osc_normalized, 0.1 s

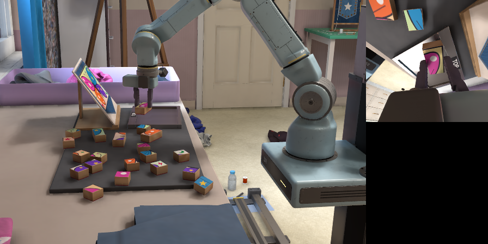R 551 -122 88, 0 0 -100, 92 -39 0, 31. Camera 625 1346 482, -12 -95 -30, -99 12 1

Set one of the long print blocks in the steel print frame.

[0.005, -0.042, -0.016, -0.002, -0.006, 0.125, 0.26]
